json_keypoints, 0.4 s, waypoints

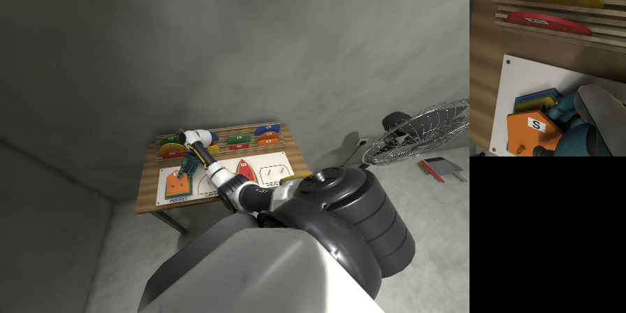R 501 -51 52, -37 84 -39, 53 -15 -84, 20, tips 15 30 124, 21 65 126, 5 64 124, -11 61 120, -28 66 109. Base. Head -37 55. Camera 49 -46 727, 46 -35 -82, -60 -80 0
{"arm": {"points": [545.2, -152.7, 98.8, 490.3, -48.4, 68.8, 511.2, -54.5, 35.7], "thumb": [14.8, 29.9, 124.2], "index": [21.0, 65.0, 126.0], "middle": [4.8, 64.1, 123.5], "ring": [-11.4, 60.5, 119.8], "little": [-27.7, 65.6, 109.3]}, "base": [0.0, 0.0, 0.000], "head": [-0.645, 0.953]}

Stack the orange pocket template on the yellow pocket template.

{"arm": {"points": [576.1, -194.0, 118.5, 525.4, -88.8, 84.0, 549.7, -96.3, 50.7], "thumb": [14.8, 29.7, 124.3], "index": [21.0, 61.9, 124.9], "middle": [4.0, 68.3, 125.9], "ring": [-12.5, 68.4, 122.5], "little": [-27.6, 65.8, 109.3]}, "base": [0.2, 0.0, 0.000]}
